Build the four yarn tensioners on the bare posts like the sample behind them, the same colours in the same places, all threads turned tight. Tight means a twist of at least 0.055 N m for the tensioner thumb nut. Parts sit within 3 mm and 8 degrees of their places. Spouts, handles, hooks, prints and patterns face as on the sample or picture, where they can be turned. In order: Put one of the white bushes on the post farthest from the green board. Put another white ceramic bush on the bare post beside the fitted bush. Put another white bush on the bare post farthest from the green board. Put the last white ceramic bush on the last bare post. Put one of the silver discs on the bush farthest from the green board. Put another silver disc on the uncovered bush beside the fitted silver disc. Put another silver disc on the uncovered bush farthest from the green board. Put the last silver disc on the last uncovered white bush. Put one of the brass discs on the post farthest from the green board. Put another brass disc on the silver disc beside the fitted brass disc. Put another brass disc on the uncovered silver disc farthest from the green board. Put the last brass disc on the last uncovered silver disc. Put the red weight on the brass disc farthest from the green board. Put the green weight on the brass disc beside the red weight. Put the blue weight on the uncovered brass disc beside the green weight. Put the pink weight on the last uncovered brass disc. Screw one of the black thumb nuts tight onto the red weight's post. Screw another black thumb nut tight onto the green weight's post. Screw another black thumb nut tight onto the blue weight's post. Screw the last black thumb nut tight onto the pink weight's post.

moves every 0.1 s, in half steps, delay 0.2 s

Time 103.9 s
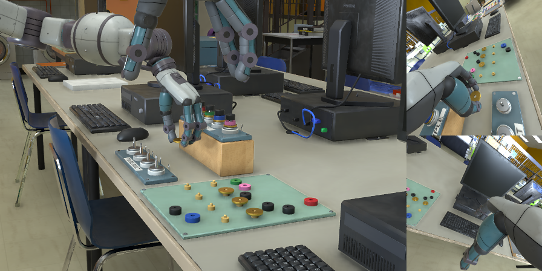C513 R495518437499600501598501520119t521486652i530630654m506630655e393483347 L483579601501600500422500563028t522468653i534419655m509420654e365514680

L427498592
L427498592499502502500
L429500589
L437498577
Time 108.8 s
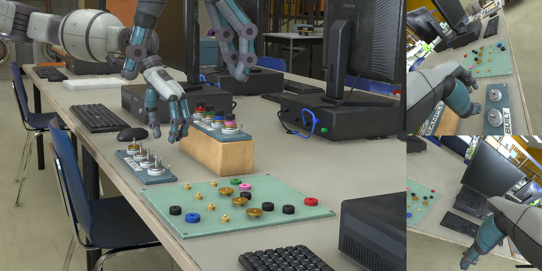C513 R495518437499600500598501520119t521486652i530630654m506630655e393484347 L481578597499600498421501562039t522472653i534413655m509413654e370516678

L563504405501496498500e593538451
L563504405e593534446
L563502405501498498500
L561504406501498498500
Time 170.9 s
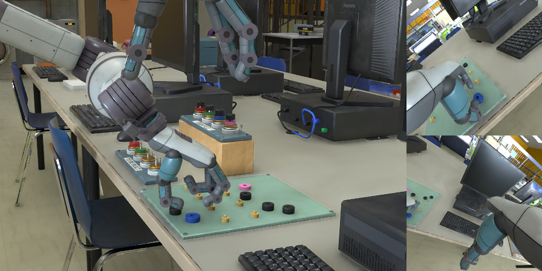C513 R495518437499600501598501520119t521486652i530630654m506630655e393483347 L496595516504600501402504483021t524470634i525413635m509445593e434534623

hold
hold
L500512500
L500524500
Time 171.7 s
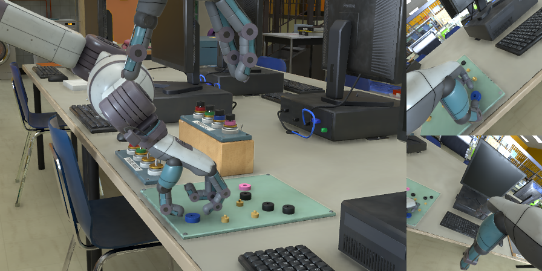C513 R495518437499600501598501520119t521486652i530630654m506630655e393484347 L496600516503600501401503483021t524470634i525413635m509445593e433535623

hold
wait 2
Lt500497500i500503500
Lt500495500i500505500
hold
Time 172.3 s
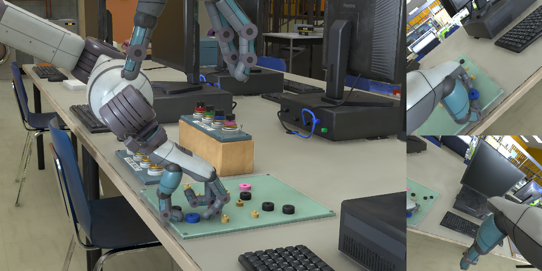C513 R495518437499600501598501520119t521486652i530630654m506630655e393484347 L496602516503600500401503483021t524470633i525413635m509445593e432537623

Li500505500
Lt501500500i500502500
Lt500501499m500500499
Lt500499499i500503499m500501496
hold
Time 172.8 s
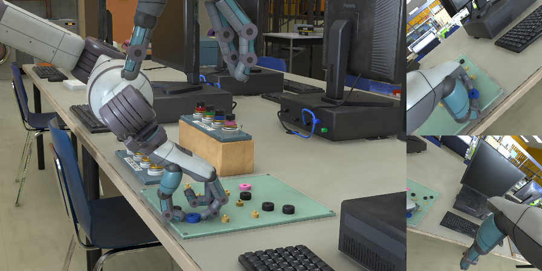C513 R495518437499600501598501520119t521486652i530630654m506630655e393484347 L496602516503600500402503483014t524467633i526418635m509445593e432537623

L500500500t500496499i500504499m500500496
L500498500m500500496
L500494500m500500496
L500490500m500500496e504488502
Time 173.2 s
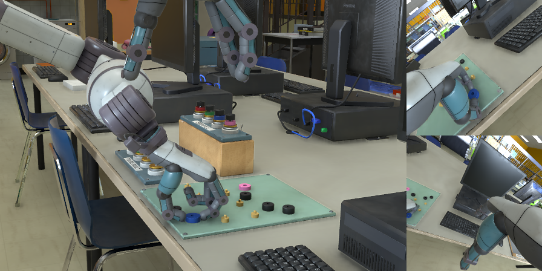C513 R495518437499600501598501520119t521486652i530630654m506630655e393484347 L496602516503600501402503483013t524466633i526419635m509446587e432537623

L500486500t500499500i500503499m500500496
L502480501m500499498
L500484500m500499500
Lm500500502
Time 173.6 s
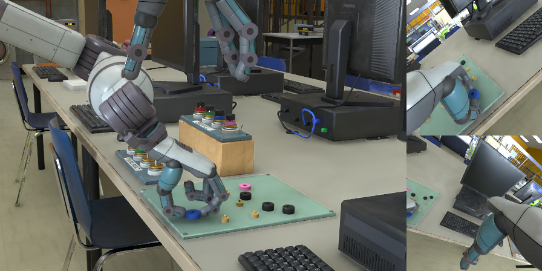C513 R495518437499600501598501520119t521486652i530630654m506630655e393483347 L496600517503600501402503483013t524466633i526419635m509446583e433535623

L500498500
hold
hold
L500486500
L499470502
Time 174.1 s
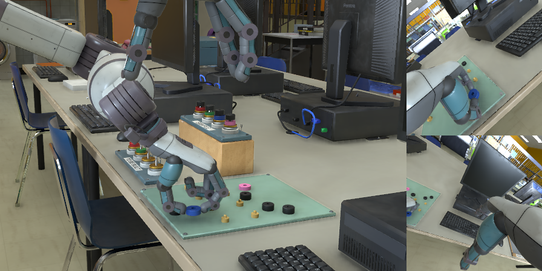C513 R495518437499600501598501520119t521486652i530630654m506630655e393483347 L496598517503600501402503483013t524466633i526419635m509446585e433535623

L497452510e507474513
L492444523e502466526
L482446554e482466554
L471458582e457470579
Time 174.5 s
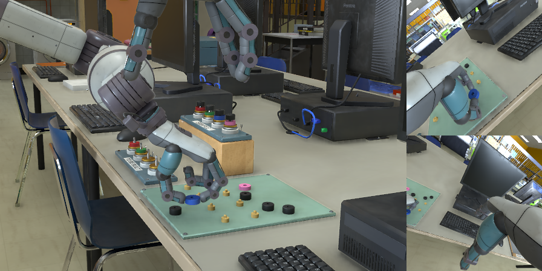C513 R495518437499600501598501520119t521486652i530630654m506630655e393484347 L496590519504600501402504483013t524466633i526419635m509446585e434530626

L467476603t500498499e440474593
L466490609i501504499m500500499e430476594
L463500610t500497499m500499498e422478592
L464498608t500496499i501505499m500499497e417476589
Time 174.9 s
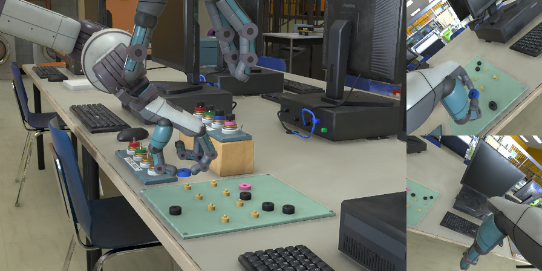C513 R495518437499600501598501520119t521486652i530630654m506630655e393483347 L490584535504600500402504483013t524466633i526419635m509446585e426526639

L465498606m500499497e413474585
L464498608i500505498e407472579
L464498608m500500498e402466574
L464498608e401462569
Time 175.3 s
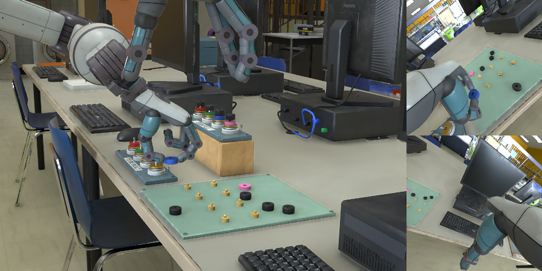C513 R495518437499600501598501520119t521486652i530630654m506630655e393484347 L483584558504600500401504483014t524466634i526420636m509445581e409521658

L465498606
L465498606
L464498608
L465496606e395456543
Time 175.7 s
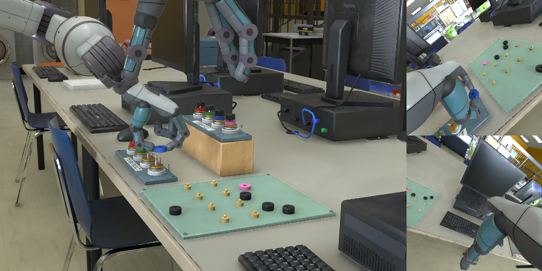C513 R495518437499600501598501520119t521486652i530630654m506630655e393483347 L474583584504600500401504483013t524466634i526420635m509445580e382512675

L470496593
L476496573
L483500552
L490500535t501497498i501504498
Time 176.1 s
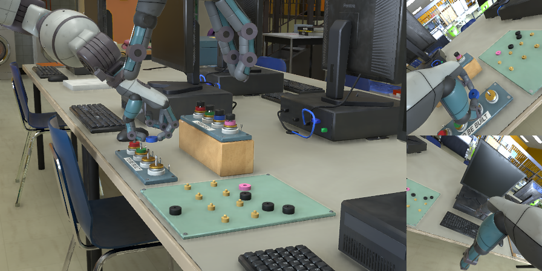C513 R495518437499600501598501520119t521486652i530630654m506630655e393483347 L468583601504600500402504483013t524466634i526420635m509445580e366506682

L494500519t500498499i500503499m500500501
L498500508i500502499m500500503
L499500502m500501504
Lt500498499
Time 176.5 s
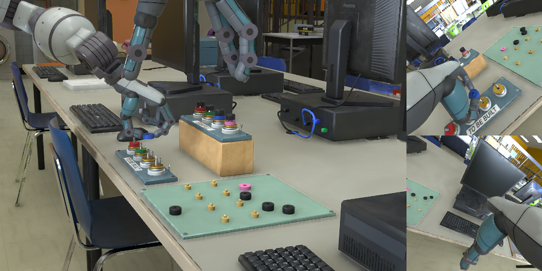C513 R495518437499600501598501520119t521486652i530630654m506630655e393483347 L466583608504600500401504483014t524466634i526420636m509445581e357503684

hold
hold
L500508500
L498516499
L498522499m500500501
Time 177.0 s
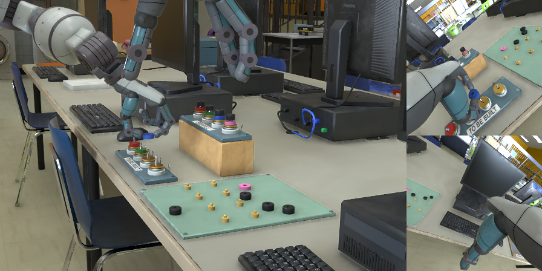C513 R495518437499600501598501520119t521486652i530630654m506630655e393483347 L466583608504600500402504483013t524466633i526419636m509446584e357503684

L498524499
L498520499
L500516500
L500514500
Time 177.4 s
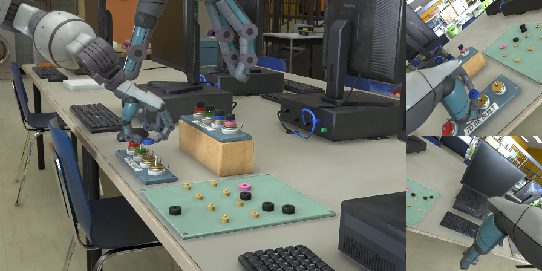C513 R495518437499600501598501520119t521486652i530630654m506630655e393483347 L466587608503600500402503483013t524466633i526419636m509446584e358504683

L500518500
L500524500
L500528500e508504498
L500526500
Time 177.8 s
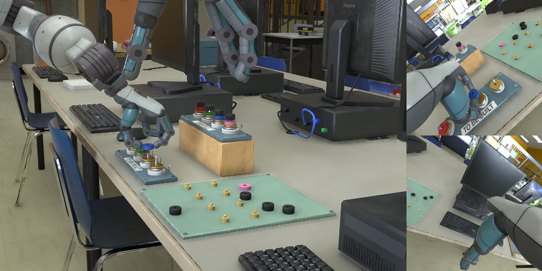C513 R495518437499600501598501520119t521486652i530630654m506630655e393483347 L466590608503600500402503483013t524466633i526419636m509446585e358506683

L500518500
hold
L500502500
hold
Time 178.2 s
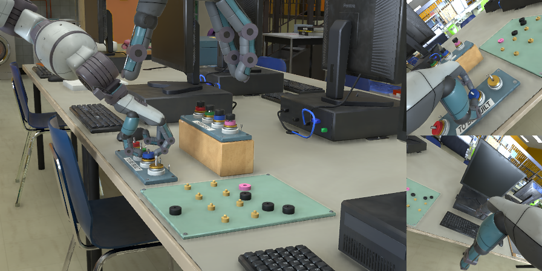C513 R495518437499600501598501520119t521486652i530630654m506630655e393483347 L466596608503600500402503483013t524466633i526419636m509446585e359507683

hold
Lt500499500i500502500
L500498500t499500500i500501500
L499496502t500501500i500499500
L499494502
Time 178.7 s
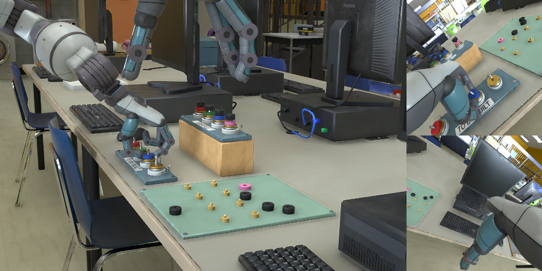C513 R495518437499600501598501520119t521486652i530630654m506630655e393483347 L466596608504600500402504483014t524466634i526419636m509446585e359507683

L500488500t500501500i500499500
L500476500t500502500i500498500
L501458498i499496500m500500502
L507444495m500500505
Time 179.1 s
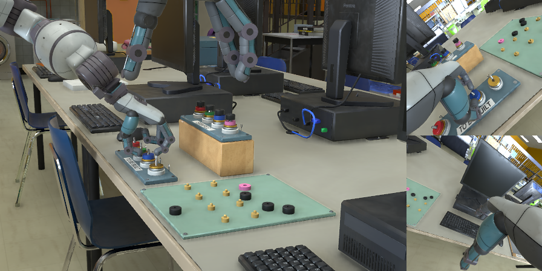C513 R495518437499600501598501520119t521486652i530630654m506630655e393483347 L466593608504600500402504483016t524468634i526418636m509446585e359506683

L533446477500502500500i500499499m500500506
L562460457m500500505e571504486
L582482442m500500503e600516475
L590498440502502501500m500500502e607522467
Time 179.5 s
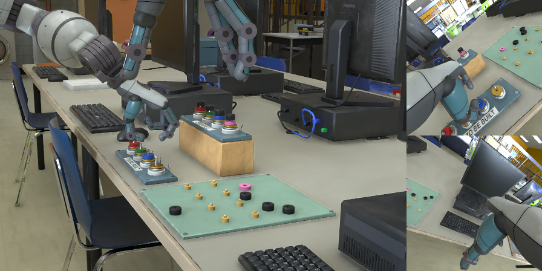C513 R495518437499600501598501520119t521486652i530630654m506630655e393483347 L470583605504600500401504484018t524469634i525415635m509446590e360505683

L589506437500504500500e603526461
L588504439e600524454
L586506438501502498500e595524451
L588506439e592522448
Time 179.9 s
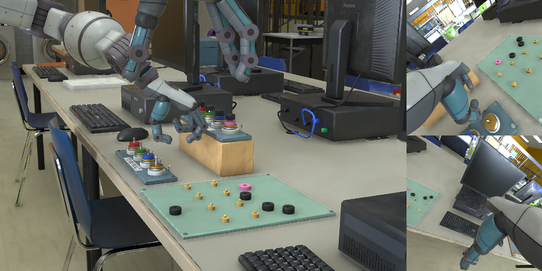C513 R495518437499600500598501520119t521486652i530630654m506630655e393484347 L488583592503600500401503486018t524469634i525415635m509446592e382509676

L589508437499502497500e587520445
L588508439499504497500e584518441
L588510439e578516440
L584516441e572520439
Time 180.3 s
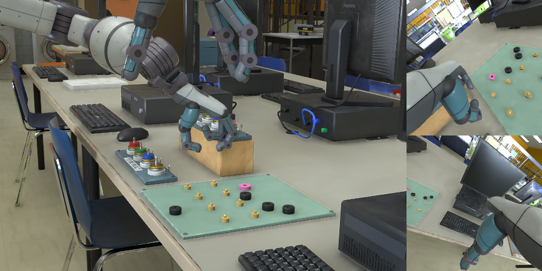C513 R495518437499600500598501520119t521486652i530630654m506630655e393484347 L507584579503600500401503487018t524469634i525415635m509446592e401513665

L570526451502502496500e557522445
L549536465502504496500e538522459
L527536480
L513528493
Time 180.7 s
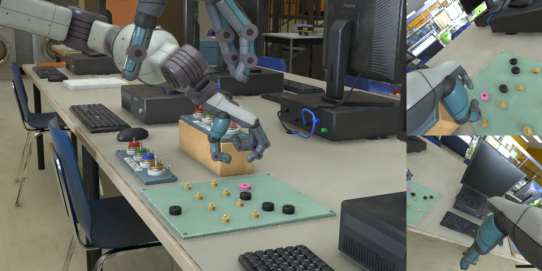C513 R495518437499600501598501520119t521486652i530630654m506630655e393484347 L523588568504600501401504489018t524469634i525415635m509446592e417517653

L504518500
L500510500
hold
hold
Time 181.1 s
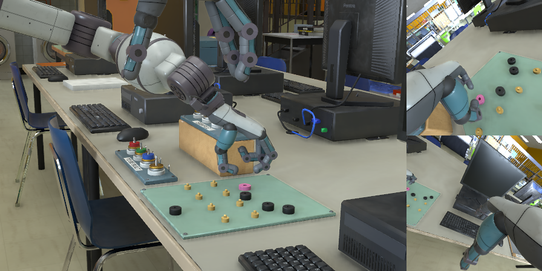C513 R495518437499600501598501520119t521486652i530630654m506630655e393484347 L526594566505600501401505490018t524469634i525415635m509446592e420520649

hold
hold
L501514503
L501526503
L500534500
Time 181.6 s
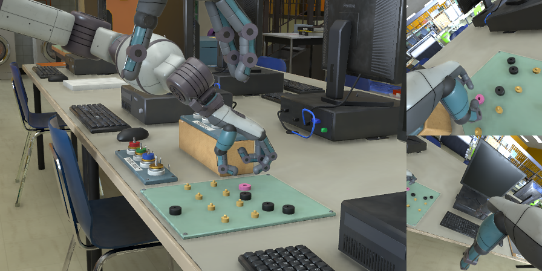C513 R495518437499600501598501520119t521486652i530630654m506630655e393484347 L526594566505600501401505490018t524469634i525415635m509446592e420520649

L500530500
L500522500e499504497
L500512500
hold
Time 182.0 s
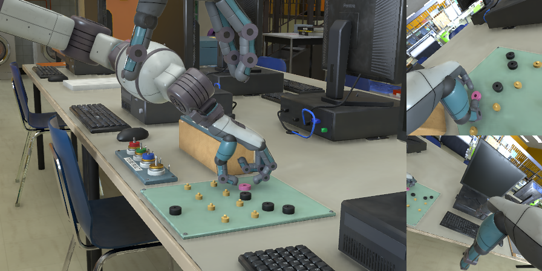C513 R495518437499600501598501520119t521486652i530630654m506630655e393484347 L526601566505600501401505490018t524469634i525415635m509446592e419524648

hold
hold
L500500500t500498500i500502500
Lt500495500i500505500
L499500497
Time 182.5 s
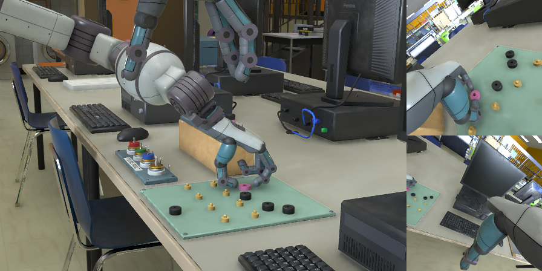C513 R495518437499600501598501520119t521486652i530630654m506630655e393483347 L526601566505600501401505490018t524469634i525415635m509446592e420524647

Li500505500
Li500505500
Lt500498499i500505500
Lt500502500i500501500
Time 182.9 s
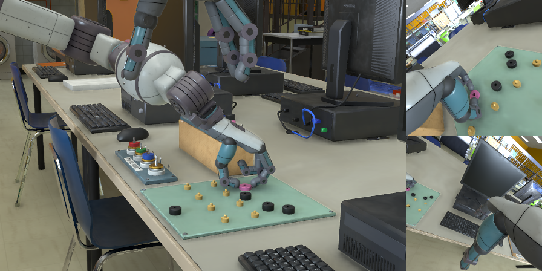C513 R495518437499600501598501520119t521486652i530630654m506630655e393483347 L526601566505600501401505490011t524464634i526421635m509446592e420524647

Lt501499499i501502499m500500499
Lm500500497
Lt501497499i501504499m500500496
Lt500497499m500500496
L500498500t500496499m500500496
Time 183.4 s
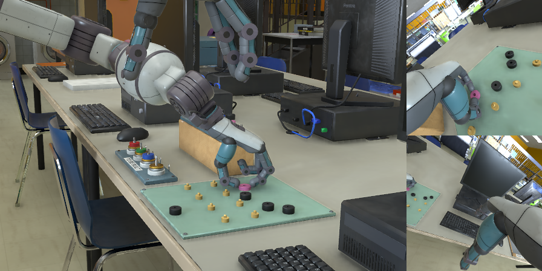C513 R495518437499600501598501520119t521486652i530630654m506630655e393483347 L526601566505600501401505490010t524465633i527423635m509446591e420524647

L502496501t500495498i500505498m500500497
L502492501t500494498i500506497m500500497
L500488500i501507497m500500497
L498482499t500493497m500500497
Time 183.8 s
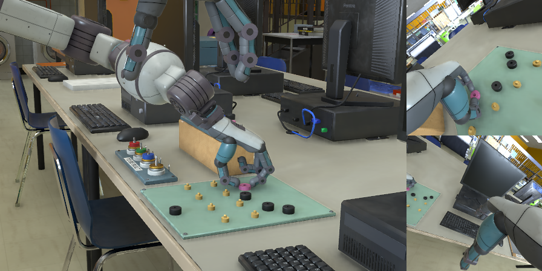C513 R495518437499600501598501520119t521486652i530630654m506630655e393483347 L526601566505600501401505490010t524465633i526423636m509446586e420524647

L500480500
L500486500t501491497i501508497m500499497
hold
hold
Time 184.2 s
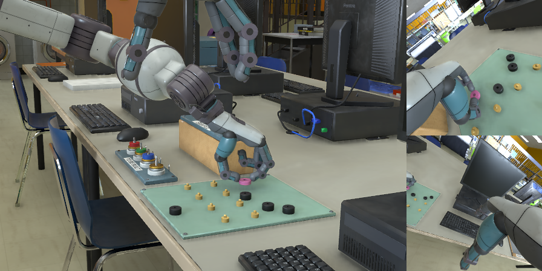C513 R495518437499600501598501520119t521486652i530630654m506630655e393483347 L526597566505600501401505490010t524464634i526423636m509445582e420522648

Li502509496m500499498
L500498500
L500488500
L499474502
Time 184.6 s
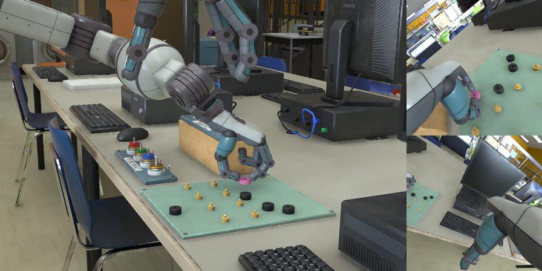C513 R495518437499600501598501520119t521486652i530630654m506630655e393483347 L526597566505600501401505490010t524464634i526423636m509444580e420522648

L490456506e492476519
L474446513e485468528
L444450527500498500500e463472543
L420462538e442478557
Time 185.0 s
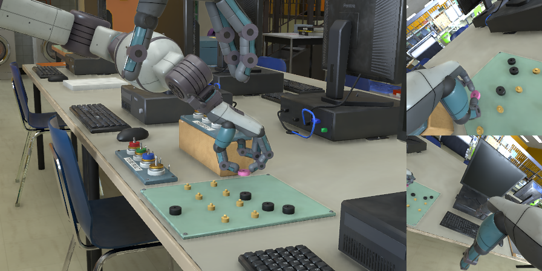C513 R495518437499600501598501520119t521486652i530630654m506630655e393483347 L524591566505600501401505490010t524464634i527423636m509444579e419520650

L406478547499496502500e427486563
L402488549e422488560
L402494549499498502500e419486556
L401496548499498502500e417484553
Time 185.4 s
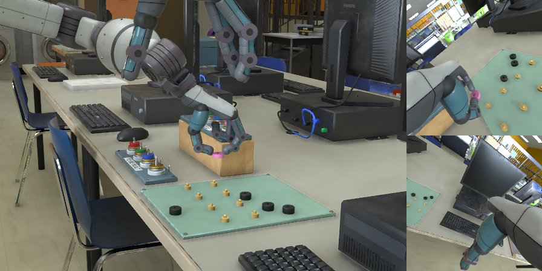C513 R495518437499600501598501520119t521486652i530630654m506630655e393483347 L508584575506600501401506488010t524464634i527423636m509444579e408515660

L401498548499496502500e414484549
L403496548e413482543
L416496541501498503500e424482536
L432496533501498503500e437484527
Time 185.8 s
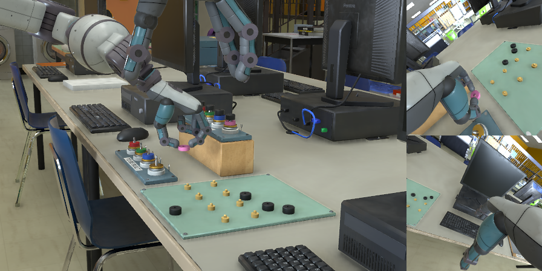C513 R495518437499600501598501520119t521486652i530630654m506630655e393483347 L487582585506600500401506485010t524464634i527423636m509444579e390512672

L452500522501496503500e455490519
L469500515e471494511
L485500508e485494508
L491502504
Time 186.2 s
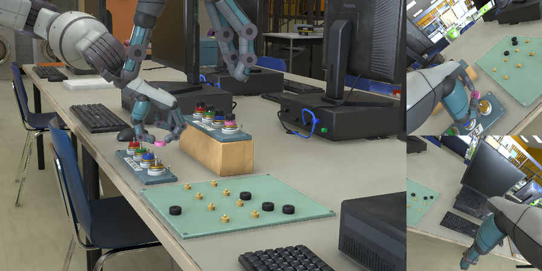C513 R495518437499600501598501520119t521486652i530630654m506630655e393483347 L474582591505600501402505483010t524464634i527423636m509444579e376509678

hold
hold
hold
L500508500
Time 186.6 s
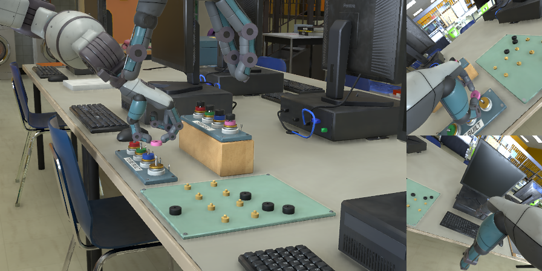C513 R495518437499600501598501520119t521486652i530630654m506630655e393483347 L473582592505600501402505483010t524464634i527423636m509444579e374508679

L499516502
L497522501
L500520500
L500518500
L500516500
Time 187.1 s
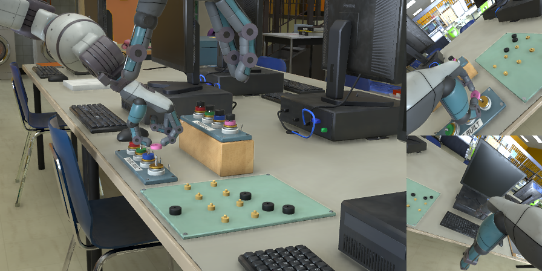C513 R495518437499600501598501520119t521486652i530630654m506630655e393483347 L472585592505600501402505483010t524464634i527423636m509444579e374510679

L500516500
L500518500
L500522500
L500528500
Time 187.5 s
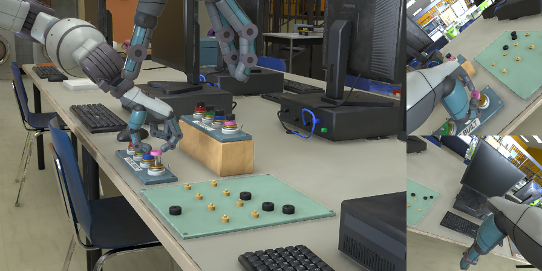C513 R495518437499600501598501520119t521486652i530630654m506630655e393483347 L472589592505600501402505483010t524464634i527423636m509444579e374512678

L500526500
L498520499
hold
L500502500
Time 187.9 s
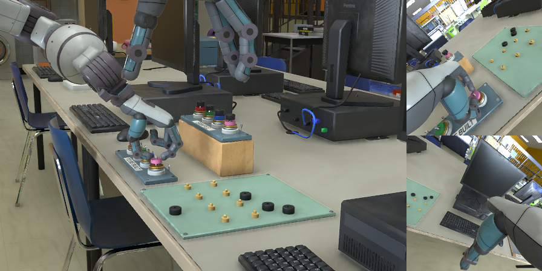C513 R495518437499600501598501520119t521486652i530630654m506630655e393483347 L472594592505600501402505483010t524464634i527423636m509444579e374514678

hold
hold
Lt501496499i501505498
L500498500t500499500i500501500
Lt500501500i500499500
